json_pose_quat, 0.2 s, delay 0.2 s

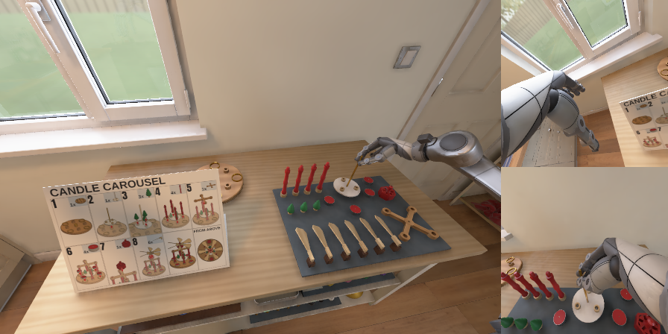R 590 -483 959, 16 65 -74, 98 -21 3, 0, tips 17 42 134, 26 57 135, 7 57 135, -11 44 67. L 455 480 1227, 0 -1 -100, -97 -26 0, 104, tips 9 10 133, 25 -112 135, 6 -113 135, -11 -113 131. Base. Camera 136 -14 1388, 74 -12 -66, -16 -99 0
{"right": {"position": [0.590, -0.483, 0.959], "rotation": [0.215, -0.721, -0.592, -0.288], "gripper": 0.000, "thumb": [0.017, 0.042, 0.134], "index": [0.026, 0.057, 0.135], "middle": [0.007, 0.057, 0.135], "ring": [-0.011, 0.044, 0.067]}, "left": {"position": [0.455, 0.480, 1.227], "rotation": [0.002, 0.794, -0.608, 0.002], "gripper": 0.104, "thumb": [0.009, 0.010, 0.133], "index": [0.025, -0.112, 0.135], "middle": [0.006, -0.113, 0.135], "ring": [-0.011, -0.113, 0.131]}, "base": [0.000, 0.000, 0.000]}

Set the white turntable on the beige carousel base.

{"right": {"position": [0.586, -0.496, 0.979], "thumb": [0.017, 0.049, 0.132], "index": [0.025, 0.053, 0.134], "middle": [0.007, 0.054, 0.134], "ring": [-0.011, 0.045, 0.063]}, "left": {"rotation": [0.002, 0.794, -0.608, 0.003]}}
